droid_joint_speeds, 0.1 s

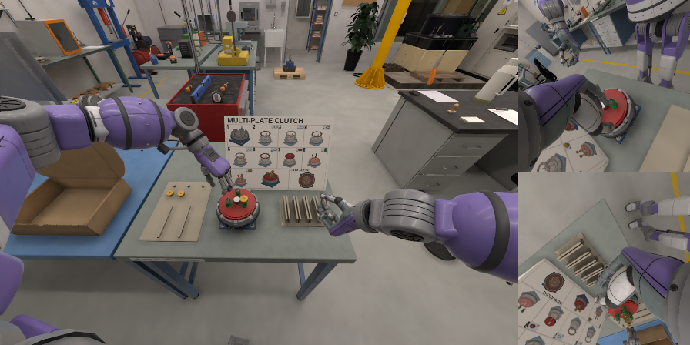R joints 89 57 -108 128 49 -44 -125, 410 -91 1020, 75 57 -33, -36 -6 -93, 14, tips 14 23 124, 24 50 125, 7 52 125, -10 43 56. L joints 97 55 -111 83 132 -67 -94, 415 237 1001, 0 0 -100, 28 96 0, 37, tips 15 -21 124, 24 -73 125, 6 -72 125, -10 -40 66. Torso joints 539. Base. Head 14 45. Camera 84 20 1437, 69 17 -70, 24 -97 0

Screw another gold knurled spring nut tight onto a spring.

[0.00, -0.01, 0.00, -0.01, 0.01, 0.01, -0.01, 0.86, 0.000, 0.000, 0.000, 0.000, 0.000, 0.000, 0.000, 0.000, 0.000, 0.000, 0.000, 0.000, 0.17, 0.63, -0.24, 0.48, -0.21, 1.00, 1.22, 0.61, 0.000, 0.000, 0.000, 0.000, 0.000, 0.000, 0.000, 0.000, 0.000, 0.000, 0.000, 0.000, 0.001, 0.000, 0.000, 0.00, 0.00, 0.00]
